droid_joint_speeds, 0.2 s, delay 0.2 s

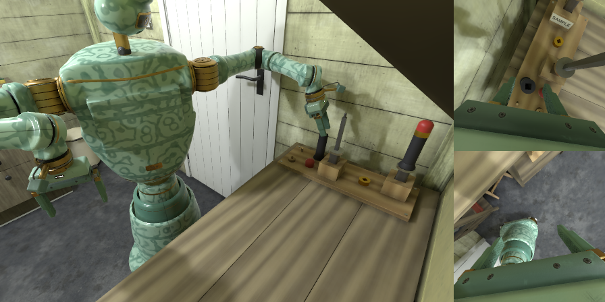R joints 112 55 -100 138 -119 102 -130, 360 -202 929, 0 0 -100, 0 -100 0, 110. L joints 99 119 -91 115 98 -77 -123, 322 629 928, 34 24 -91, 59 -81 0, 56. Torso joints 253. Base. Camera 911 -8 1354, -78 31 -54, 39 92 -4

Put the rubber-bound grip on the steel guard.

[0.00, 0.00, 0.00, 0.00, 0.00, 0.00, 0.00, 0.00, -0.02, -0.02, -0.22, 0.01, -0.25, 0.26, 0.03, 0.49, 0.000, 0.000, 0.000, 0.00]
